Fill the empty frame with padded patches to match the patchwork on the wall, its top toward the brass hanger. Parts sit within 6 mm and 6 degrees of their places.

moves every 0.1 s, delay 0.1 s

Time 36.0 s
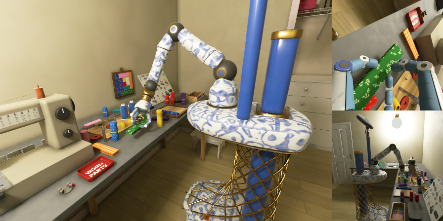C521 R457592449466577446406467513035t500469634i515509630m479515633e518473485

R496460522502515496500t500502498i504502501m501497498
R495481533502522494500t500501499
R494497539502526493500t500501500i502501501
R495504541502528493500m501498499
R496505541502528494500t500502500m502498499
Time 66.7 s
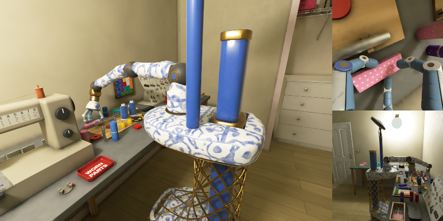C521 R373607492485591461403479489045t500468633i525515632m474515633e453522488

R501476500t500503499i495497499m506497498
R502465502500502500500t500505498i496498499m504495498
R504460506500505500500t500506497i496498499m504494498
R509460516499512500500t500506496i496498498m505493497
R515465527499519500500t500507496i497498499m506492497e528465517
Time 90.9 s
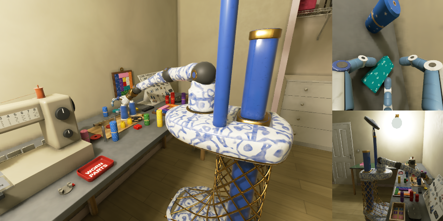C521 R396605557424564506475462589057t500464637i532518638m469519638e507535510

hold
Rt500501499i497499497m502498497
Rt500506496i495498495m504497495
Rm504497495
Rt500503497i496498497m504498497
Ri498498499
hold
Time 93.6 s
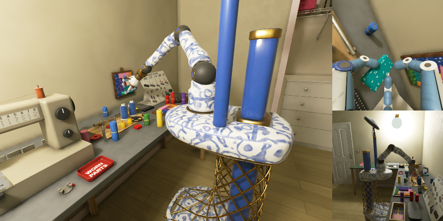C521 R426565548430564531506462592040t500469633i521512632m476515634e528477502

R552512501500527499500
R549512501500526500500
R546512501501525499500
R547512501501526499500
R550513500500527499500
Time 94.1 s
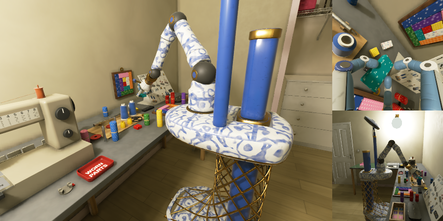C521 R453572549451564560547462579040t500469633i521512632m476515634e520463486

R552514500500528499500
R551515501500528499500
R551515500500528499500
R552515500500528499500
R552514501500528499500
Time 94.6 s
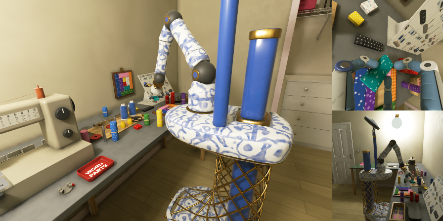C521 R482579549486564576580462547040t500469633i521512632m476515634e514463482

R551515501500528499500
R551515501500529499500
R550515502500529499500
R550516502500528499500e499514515
R547518502499526500500
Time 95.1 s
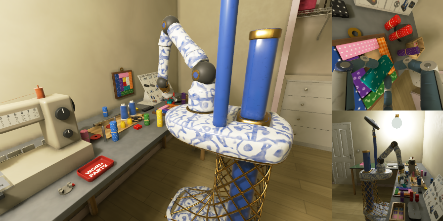C521 R511586550525564573592462501040t500469633i521512632m476515634e510467485

R534520502500519500500
R519520500500511500500
R508513500
R502505500
hold
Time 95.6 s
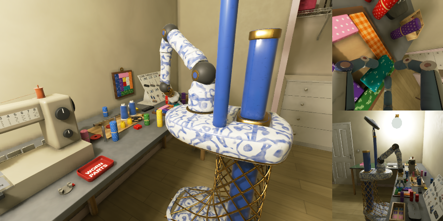C521 R525595550542564564590462479040t500469633i521512632m476515634e510475493

hold
hold
hold
R499502499497501501500
R497504498495501503500
R497504498494501505500
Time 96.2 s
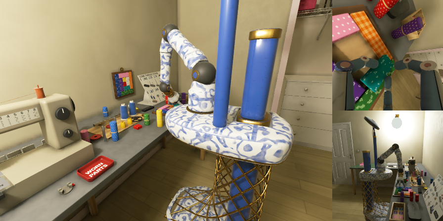C521 R524596550541566562590463480040t500469633i521512632m476515634e510475493

R497504498494501505500
R498506499496501503500
R499508500
R500507500
hold
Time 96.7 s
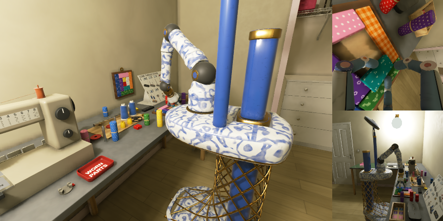C521 R523599549538572557592466481040t500469633i521512632m476515634e512475494

R502501503
R504501506
R503502504501500498500
R500503501502500494500
R498504500502499490500
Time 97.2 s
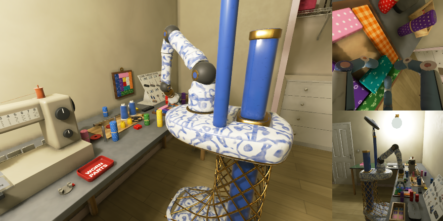C521 R524600550540571558591464481040t500469633i521512632m476515633e511477495

R497504500502499488500
R498504500501500490500
R498502500500500494500
R502501499
R505500497
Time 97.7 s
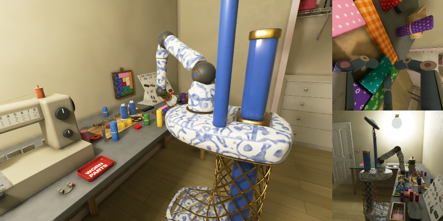C521 R523602550550563559585451481040t500469633i521512632m476515633e504483496

hold
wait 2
Rt500502499m501499499
R501499499t500501500m499500500
R501498499t500499501i501501500m499501500
R501498500t500498503i502501500m498501500
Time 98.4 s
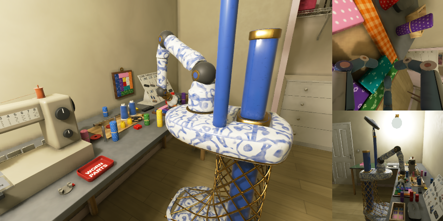C521 R524602550550563559585451481040t500468634i521512632m476514633e504483496

R501497500i503502500m497502500
R500496500t500497504i503502500m497502500
R500494500i507504504m495503503
R499492499t500500499i507504504m496502503
R497487496t500501497
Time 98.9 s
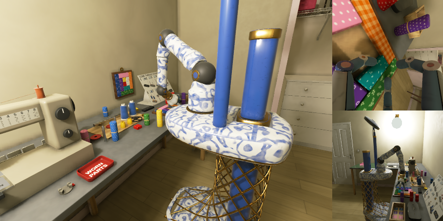C521 R524599550550563559585451481051t500465638i526515634m471517635e505481495

R493482491m499500501
R488480487
R487483484
R491490489t500499501
hold
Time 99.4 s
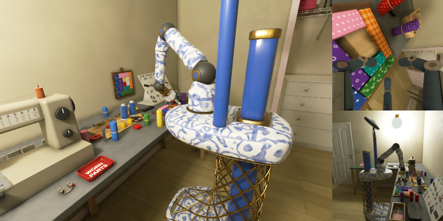C521 R520591544550563560585451481054t500466635i530517636m469518636e505474489

hold
hold
R488499505500496500500t500499501i502501502m499501501
R474500509500492501500
R462500513500488502500
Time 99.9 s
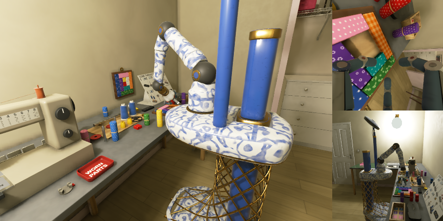C521 R516590545548563561586451484056t500465637i531518637m469518637e505473488

R455500516500485502500i500500501m500500501
R451500517500484502500e495505501
R450501517499484503500t500499501
R451500518499484503500
R451500519499483503500
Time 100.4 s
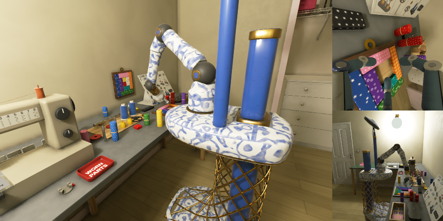C521 R490591554527565571588454508057t500464638i532518638m468518638e501476488

R450500518499483503500
R450500518499484503500
R450500518499484503500
R450500519499483503500
R450500519499483502500
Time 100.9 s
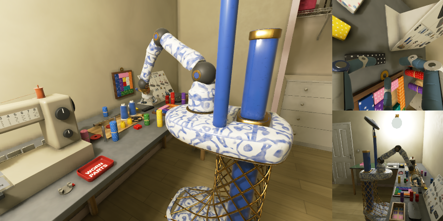C521 R463591564504568574584458534057t500464638i532518638m469518638e498481489

R450499518498483502500
R450499518498483503500
R450500519498483503500
R451502519498484502500
R454504518499485502500
